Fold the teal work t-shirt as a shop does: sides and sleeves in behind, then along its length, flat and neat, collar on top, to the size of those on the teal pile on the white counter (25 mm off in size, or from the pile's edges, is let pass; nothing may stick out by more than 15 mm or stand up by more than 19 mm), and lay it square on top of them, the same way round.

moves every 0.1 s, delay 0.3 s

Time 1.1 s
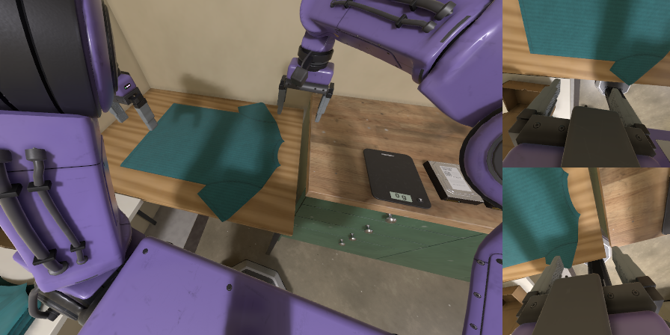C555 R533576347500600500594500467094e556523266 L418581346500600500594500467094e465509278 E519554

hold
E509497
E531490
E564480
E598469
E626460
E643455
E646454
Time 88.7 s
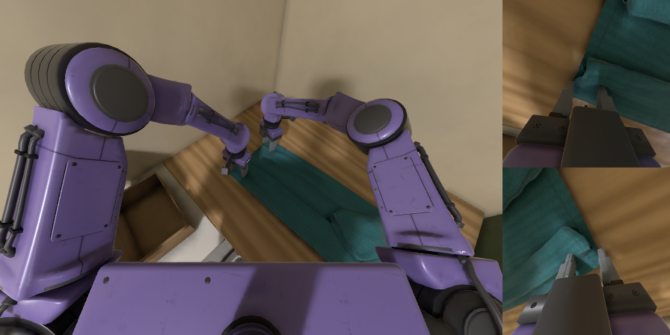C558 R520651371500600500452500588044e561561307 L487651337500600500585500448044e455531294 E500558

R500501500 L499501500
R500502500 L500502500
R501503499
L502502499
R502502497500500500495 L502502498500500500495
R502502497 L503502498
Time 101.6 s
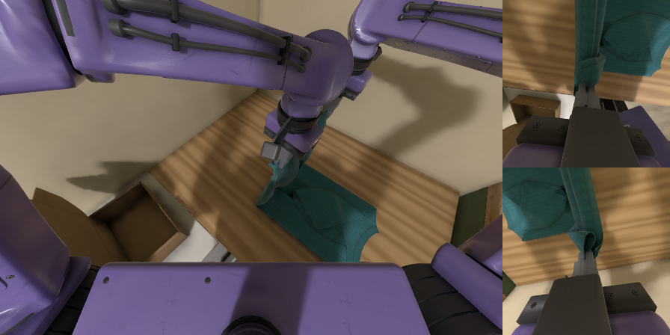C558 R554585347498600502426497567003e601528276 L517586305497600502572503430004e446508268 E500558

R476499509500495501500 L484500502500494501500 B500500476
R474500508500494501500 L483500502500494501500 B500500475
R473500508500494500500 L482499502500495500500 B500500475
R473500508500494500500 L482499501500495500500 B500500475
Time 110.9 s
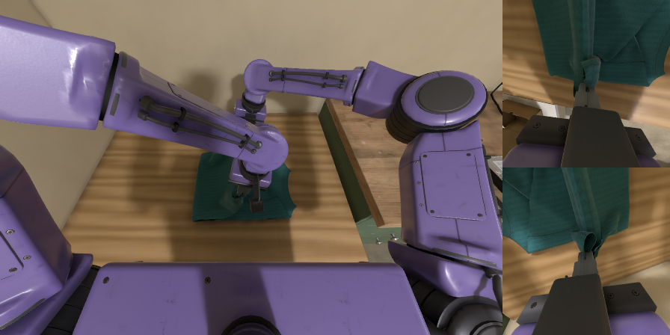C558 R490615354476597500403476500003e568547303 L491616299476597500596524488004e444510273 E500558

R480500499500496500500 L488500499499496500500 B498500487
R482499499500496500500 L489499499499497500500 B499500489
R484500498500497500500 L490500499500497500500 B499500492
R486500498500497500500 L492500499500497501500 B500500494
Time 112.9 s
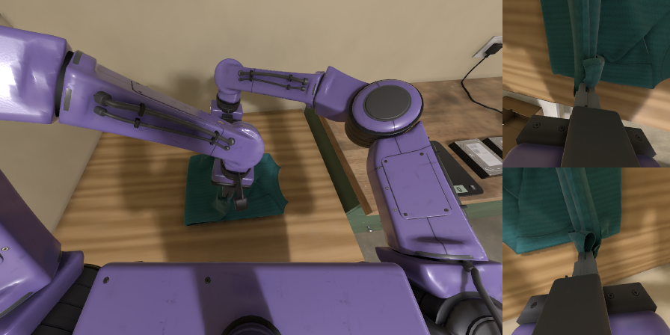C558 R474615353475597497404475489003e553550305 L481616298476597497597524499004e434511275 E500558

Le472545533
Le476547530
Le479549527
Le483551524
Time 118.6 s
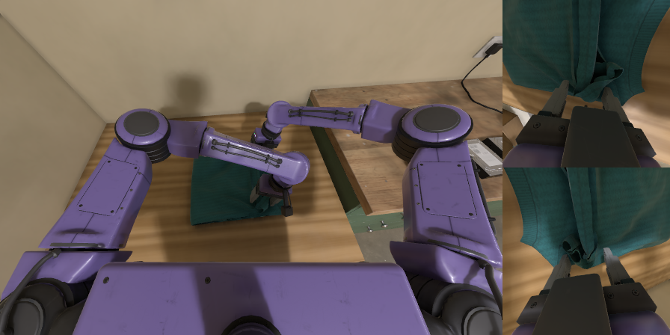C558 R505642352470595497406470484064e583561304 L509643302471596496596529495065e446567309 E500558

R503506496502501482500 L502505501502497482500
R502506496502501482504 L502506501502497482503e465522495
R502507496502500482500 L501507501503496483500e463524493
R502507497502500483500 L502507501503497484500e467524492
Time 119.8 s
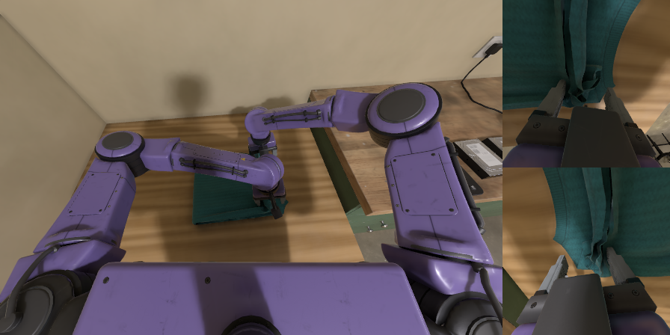C558 R516647350515599502402515486075e566552305 L519647304515599501599485503075e428581308 E500558

R527500503 L529500503e526501501
R527500503 L528500503e526502500
R527500503 L528499503e526505498
R525498503e519499496 L526498503
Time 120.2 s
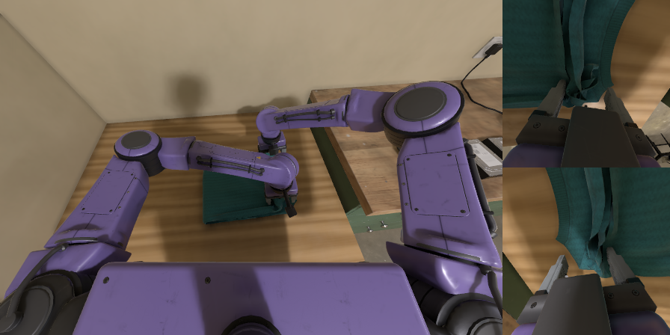C558 R524647351516599502402516486075e571551304 L528647305515599501599485503075e435581309 E500558

R519492502 L520493502
R512485501 L512485501
R503470500 L504470500
R499462499 L498462500e498479502
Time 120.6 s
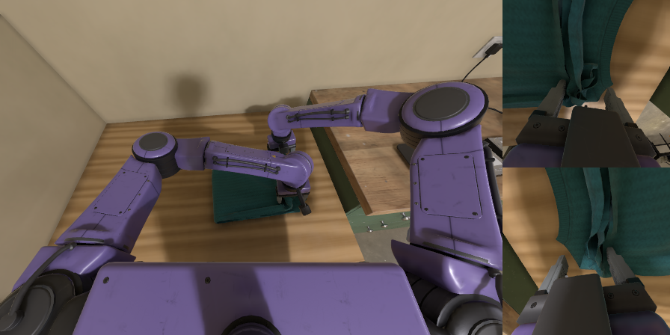C558 R533647352516599502402516486075e578550303 L537647306515599501599485503075e445582308 E500558

R497468499 L497468499
hold
hold
hold
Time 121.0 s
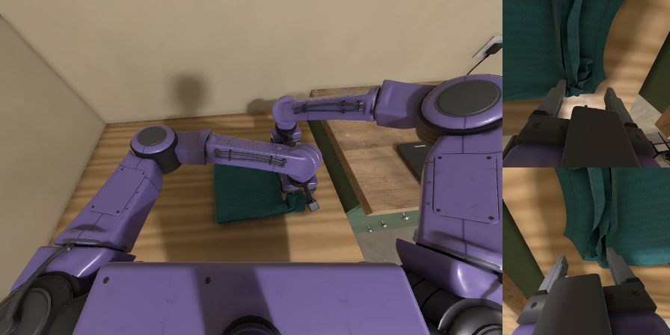C558 R534637352516599502402516486075e581546300 L539638306515599502599484503075e447578309 E500558

hold
hold
hold
hold
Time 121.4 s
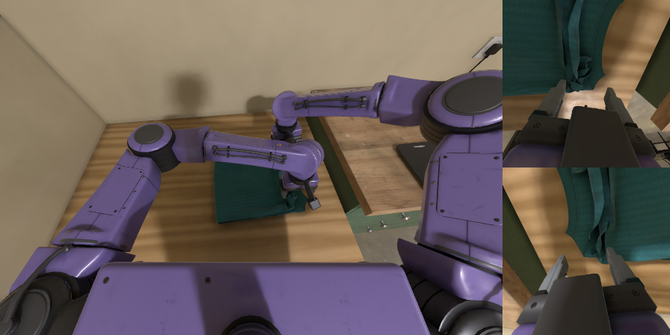C558 R534635352516599502402516486075e581544299 L538635306515599501599484503075e446576309 E500558

hold
hold
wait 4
R493499499500501500488 L493500499500499500488
R485500498500501500471 L486500497500499499471
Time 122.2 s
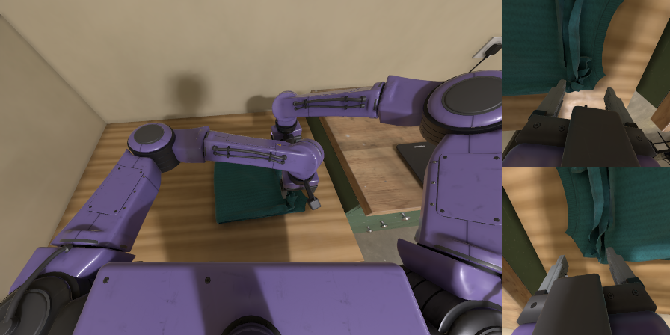C558 R534635352516599502402516486075e581544300 L538635306516599502599484503075e446576309 E500558

R477501497500501499500 L478501496500498499500
R473503497500501498480e479504506 L474503494500498499480e473502502
R471506497501501498500 L473506494499498499500e473506500
R472510497501501499488 L474510494499498498488
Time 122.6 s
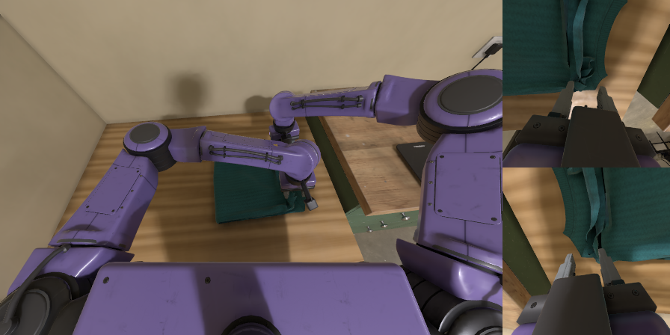C558 R530635351516599501402516487046e577544300 L535636305516599502599484504046e442575309 E500558

R475514498501501499500 L477513495499498498500
R479516498501501499500 L480517495500497498500
R485518499500501498500 L486519496
R491519499500501499500 L491521497500498499500e489513498
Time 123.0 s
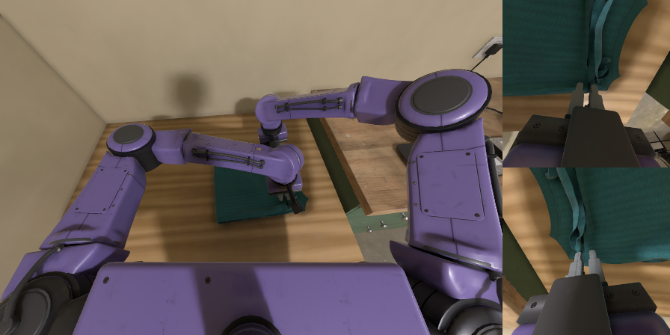C558 R521638351518598502402518488014e569546303 L526638303518598502598482507014e432578309 E500558

R496519500500501499500 L496520498500498499500e494514498
R499518500501501499500 L498518499e496514498
R499511501 L500511500500499499500
R500506500 L500506500
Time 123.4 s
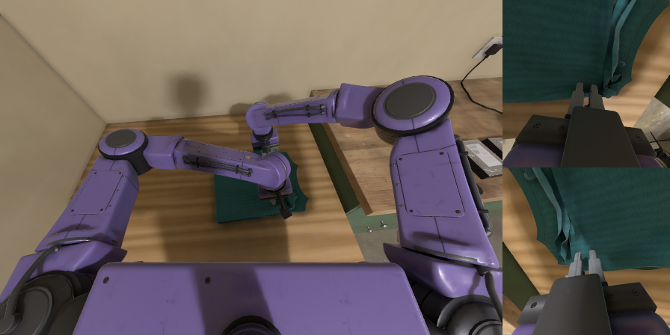C558 R517643350520598502403520489014e565548304 L522644302520598502598480509014e429579309 E500558

hold
hold
R500500500
hold
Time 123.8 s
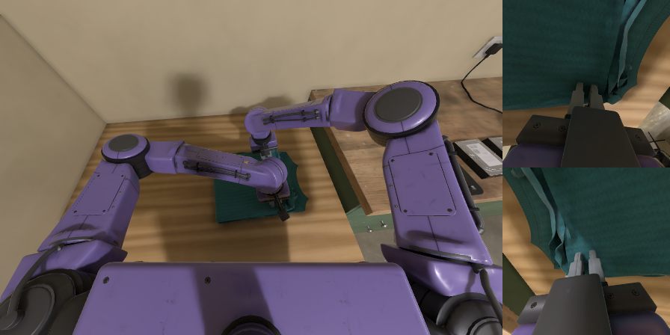C558 R517647350521598502403521490014e563551305 L522648302521598502597479511014e427583308 E500558

hold
L500501500
R500501500 L500502500
R500502500 L500503499
hold
L500503500
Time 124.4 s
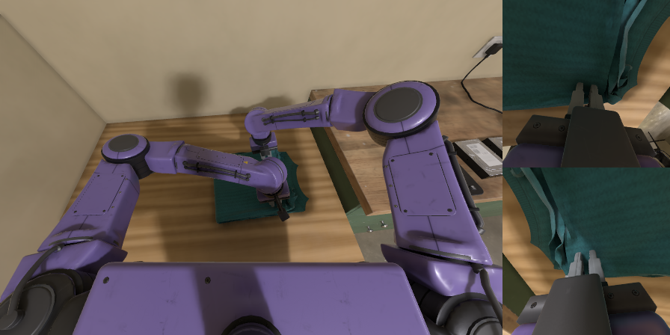C558 R517647350521598502403521490014e563551305 L522648302521598502597479511014e427584308 E500558

R500501500 L500503500
R500502500 L500503500
R500503500 L500503500
hold
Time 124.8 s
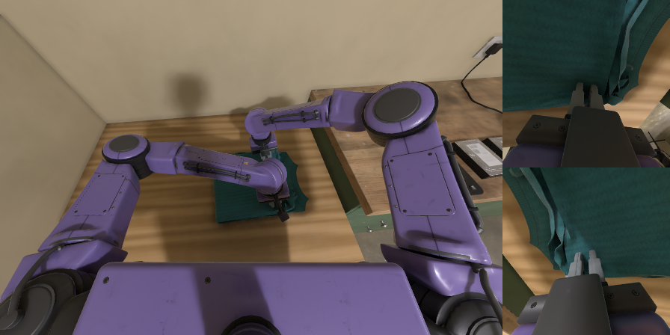C558 R517648350521598502403521490014e563551305 L522649302521598502597479511014e427584308 E500558

hold
hold
hold
hold
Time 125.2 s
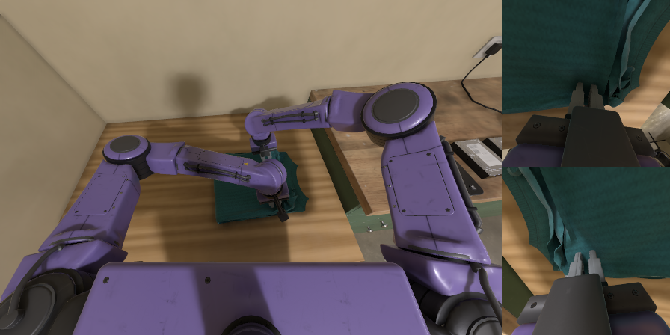C558 R517648351521598502403521490014e563552305 L522650302521598502597479510014e427584308 E500558

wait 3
R500501500 L500501500
R501503500499500501500 L500502500500500501500
R502503500499500504500 L502503500499500503500
R504502500499500508509 L504502500499500506509
R506501500499500509500 L506501501499500508500
R508501500499500508513 L507501500499500507509
R508501501499500506500 L508501501499500506500
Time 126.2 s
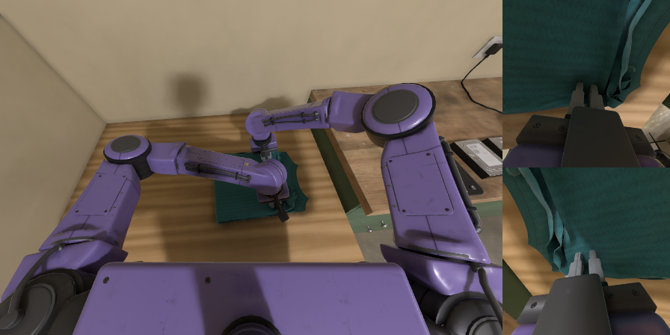C558 R517649351519598502402519490014e564552306 L522650302520598502597480511014e429584308 E500558

R507501501499500505509 L507501501499500504509
R506501501500500504500 L507500501500500503500
R506501501500500504509 L507501501500500503509
R507501501500500503500 L507501501e510501500
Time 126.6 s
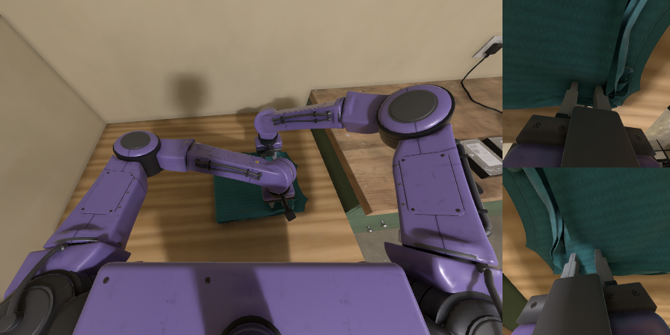C558 R519649351510600501401510490032e570553305 L524650302511599501599489511032e435582309 E500558

R507500501499500502509 L507501501500500502509e511504499
R507501501499500502500 L507501501e510504499
R506500501500500502509 L507500501500500501509
R507501501 L507501501500500501500
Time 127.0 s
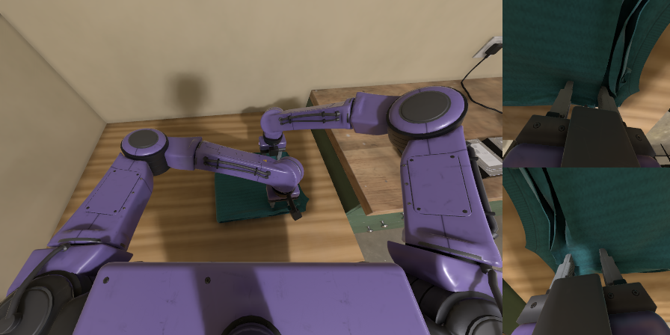C558 R521649351505600501401505490050e575553304 L526650303507600501599493511050e440580309 E500558

R507500501500500501509 L507500501500500501509
R507500501 L507501501500500501500
R506500501500500500508 L507501501500500501509
R507500501500500500500 L506501501
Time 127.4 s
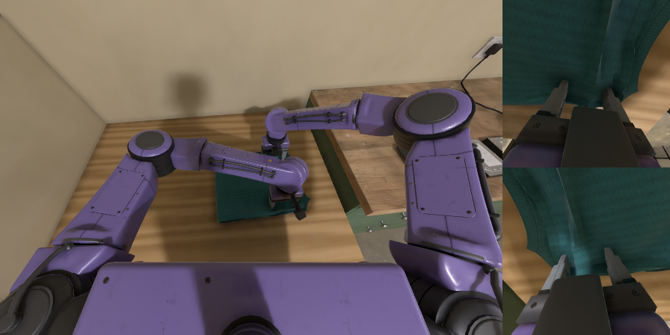C558 R523650351503600500401503490068e578553304 L528650303506600500599494511068e443581309 E500558

R506500501500500500509 L506500500500500500509
R505501500
hold
L501501500
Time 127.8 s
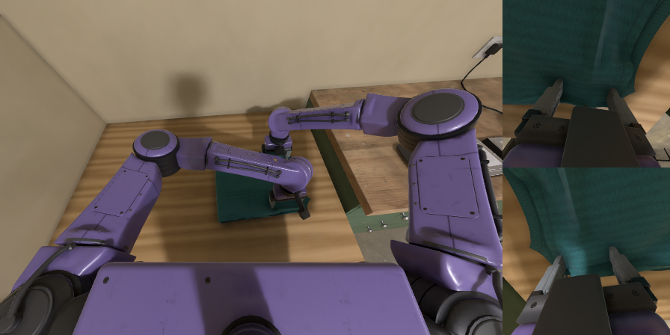C558 R525650351502600500401502489085e579553303 L531650303504600500599496511086e446581309 E500558

R500500500
hold
hold
hold
R500494500 L501494500500501500500
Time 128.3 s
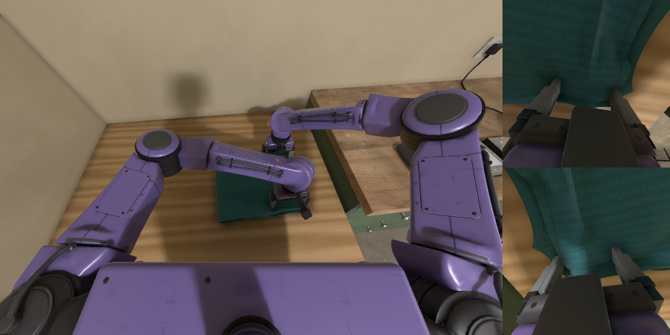C558 R527650351502600500401502489094e580553303 L532650303504600500599496511094e447581308 E500558

R500488500500501500500 L500488500
R500478500500504501500 L500479500500503501500e500490501
R500472500500506501500 L500472500500505502500e500486501
R499469500500507502500 L500469500500508503500e503483501
R500471500500507502500 L499471500500508503500e504482501
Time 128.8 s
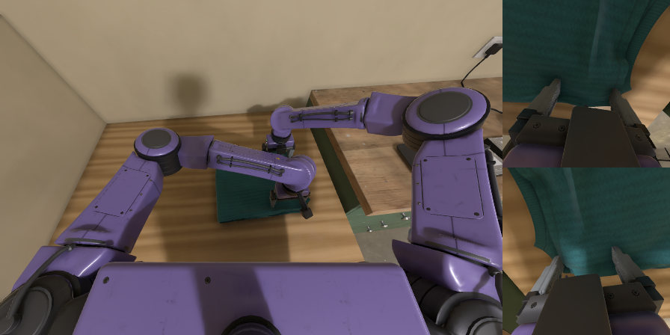C558 R527647351502600500401502490094e580552303 L532648303504600500599496510094e447579308 E500558

R500480500500506501500 L499480500500506502500e503489500
hold
hold
R499500500499500500500 L500500500
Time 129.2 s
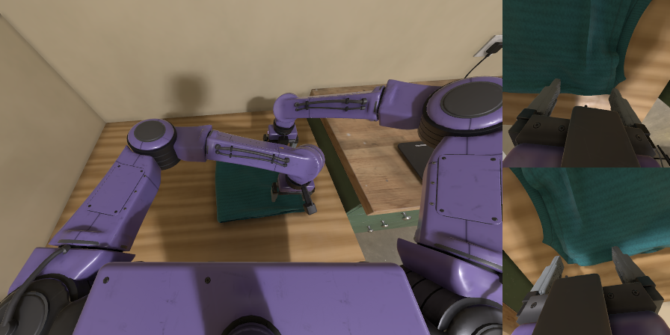C558 R527637352500600500400500498094e582547300 L531637303501600500600499502094e448573309 E500558

hold
hold
B500500501
B500500511
